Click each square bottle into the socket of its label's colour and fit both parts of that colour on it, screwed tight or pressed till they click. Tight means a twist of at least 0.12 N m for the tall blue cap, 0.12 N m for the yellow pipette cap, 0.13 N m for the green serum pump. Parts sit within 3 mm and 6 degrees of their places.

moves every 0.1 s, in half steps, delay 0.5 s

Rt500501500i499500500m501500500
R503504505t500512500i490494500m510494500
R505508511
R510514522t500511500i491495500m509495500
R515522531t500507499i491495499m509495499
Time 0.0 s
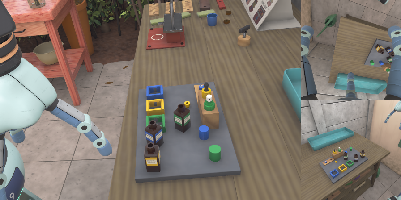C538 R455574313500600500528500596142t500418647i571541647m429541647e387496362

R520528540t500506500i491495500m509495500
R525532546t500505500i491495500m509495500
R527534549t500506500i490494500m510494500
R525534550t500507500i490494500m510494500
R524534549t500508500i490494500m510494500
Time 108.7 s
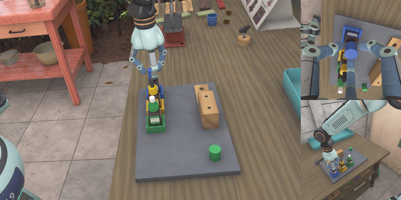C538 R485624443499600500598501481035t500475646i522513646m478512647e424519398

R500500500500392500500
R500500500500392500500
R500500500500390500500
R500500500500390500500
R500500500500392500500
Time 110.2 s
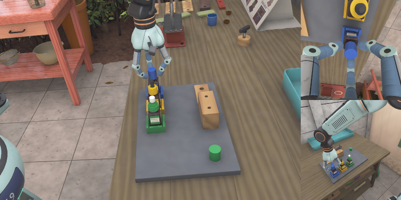C538 R485624443500600500403500525035t500475646i522513646m478512647e424519398

hold
R500500500500502500500t500504500i496497500m504498500
R500500500500504500500
R500500500500508500500t500504500m504498500
R500500500500520500500t500504500i496498500m505498500
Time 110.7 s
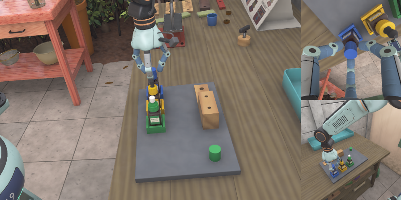C538 R485624443500600501410500457035t500475646i522513646m478512647e424519398

R500500500500554500500t500504500i496498500m504498500
R500500500500590500500t500504500i496498500m504497500
R500500500500608500500t500501500i499500500m501498499
R498500501500612500500t500506497i491495495m510494495
R498502501500612500500t500513493i483490490m518489489
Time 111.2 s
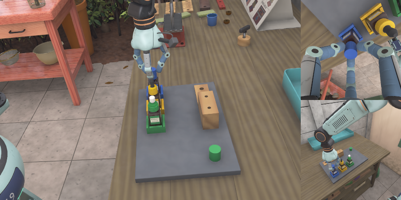C538 R485624443500600501408500462026t500479646i518511646m482511647e424519398

R500502500501610502500t500518490i477487485m523486485
R500500500501612502500i479488487m521487486
R500500500498612501500
R500500500498612501500t500517492m520486487
R500500500500610500500
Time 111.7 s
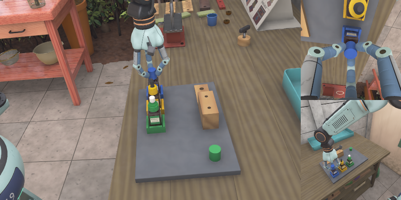C538 R485624443500600500411500546021t500481646i516509646m485510647e424519398

R500500500500610500500
R500500500500612500500
R500500500500612500500
R500500500500612500500
R500500500500612500500
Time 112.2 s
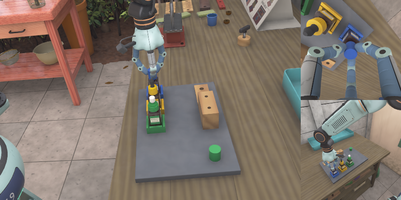C538 R485624443500600500494500600019t500482646i515509646m486510646e425520398

R500500500500610500500
R500500500500608500500
R500500500500612500500
R498500501500610500500
R498500501500610500500
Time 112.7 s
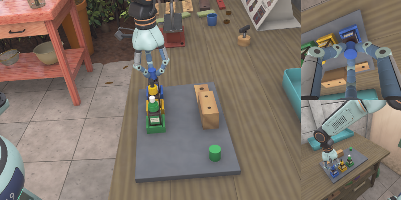C538 R485624443499600500583501555019t500482646i515509646m486509646e425520398

R500500500500610500500
R500500500499610498500
R500500500499612498500
R500500500500612500500
R500500500500612500500t500517491m519485487
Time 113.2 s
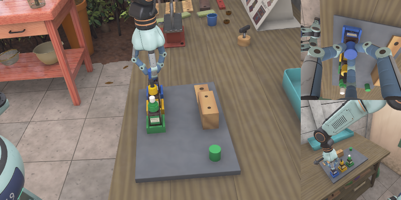C538 R485625443499600500590501457019t500482646i515509646m486510646e425520398

R500500500500610500500
R500500500500610500500
R500500500500604500500
R501500502499566498500
R501500502499524498500
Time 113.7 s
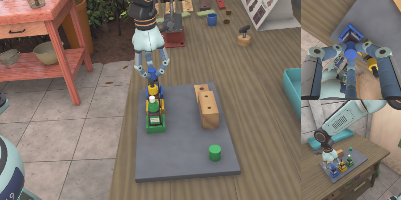C538 R485625443499600500509500400019t500482646i515509646m486510646e425520398

R500498500500504500500
hold
Rt500513494i485490491m515488491
R500498500500498500500t500504498i495497497m505496497
R500498500500494500500t500499500i501501500m499501500
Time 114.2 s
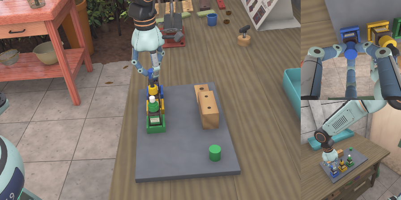C538 R485625443500600500435500424019t500482646i515509646m485509646e425520398

R500500500500484500500t500497500i503502500m497502500
R500500500500468500500t500495500i504502500m496502500
R500500500500438500500t500494500i505502500m495503500
R500500500500414500500t500496500
R500500500500402500500m497501500
